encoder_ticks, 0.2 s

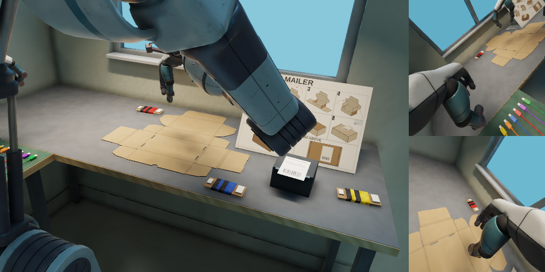R joints 49 24 -52 102 35 -74 22, 666 38 192, 1 0 -100, 83 56 0, 54, tips 22 21 153, 30 94 155, 6 96 155. L joints -30 56 32 120 72 -57 -15, 423 515 198, 3 -2 -100, -93 36 -3, 30, tips 24 -22 136, 25 -91 135, 8 -54 93. Torso joints 566. Base. Camera -349 -413 575, 86 26 -44, 31 -95 5
2606,2325,1459,3213,2444,1210,2294,54,22,21,153,30,94,155,6,96,155,1707,2682,2412,3412,2865,1402,1877,30,24,-22,136,25,-91,135,8,-54,93,566,0,0,2048

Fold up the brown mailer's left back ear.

2600,2352,1454,3200,2514,1261,2197,54,22,20,153,30,93,155,6,94,154,1806,2733,2275,3389,2861,1440,1892,28,24,-25,136,25,-89,135,8,-54,91,566,0,0,2048
